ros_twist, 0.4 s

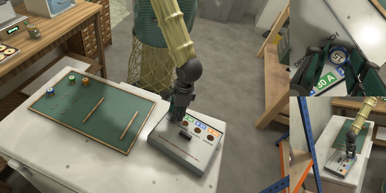R 692 201 75, 0 0 -100, -97 -26 0, 37. Base. Camera 1206 152 694, -67 -12 -73, -24 97 7

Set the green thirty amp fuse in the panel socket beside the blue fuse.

twist: {linear: {x: -0.003, y: -0.006, z: 0.022}, angular: {x: 0.00, y: 0.00, z: 0.02}}
gripper: {position: 0.037}
cmd_vel: {linear: {x: 0.000, y: 0.000}, angular: {z: 0.000}}
